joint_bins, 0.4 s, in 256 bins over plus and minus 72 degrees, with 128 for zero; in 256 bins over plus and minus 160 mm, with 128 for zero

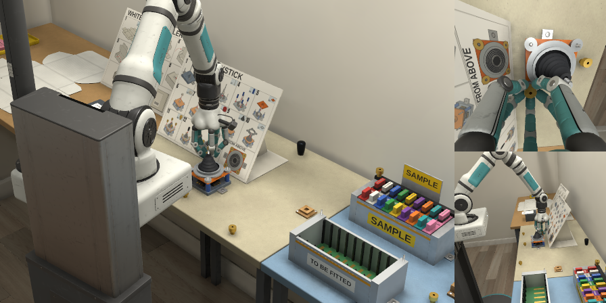R joints -16 41 107 -3 37 -99, 528 123 876, -9 -6 -99, -46 89 -1, 19, tips 0 -18 147, 18 -6 147, 10 14 147, -10 14 147, -16 -5 147. Torso joints 746. Base. Camera -980 -1042 2034, 69 50 -52, 59 -81 0

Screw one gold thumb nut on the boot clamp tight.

128 128 128 128 128 196 1 128 138 123 114 133 120 120 118 119 136 117 119 140 132 119 128 128 128 128
